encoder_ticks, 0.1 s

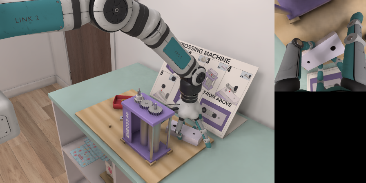R joints 10 82 53 0 45 -21, 725 -111 28, 0 0 -100, 98 19 0, 60, tips 0 -38 147, 107 -35 134, 22 31 146, -22 32 146, -109 -35 132. Torso joints 858. Base. Camera 74 -512 653, 60 61 -52, 72 -69 1
2157,2978,2648,2050,2562,1812,60,0,-38,147,107,-35,134,22,31,146,-22,32,146,-109,-35,132,858,0,0,2048

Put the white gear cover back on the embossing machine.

2157,2970,2653,2050,2566,1812,45,0,-21,140,102,-33,138,15,19,142,-15,20,142,-103,-33,137,858,0,0,2048
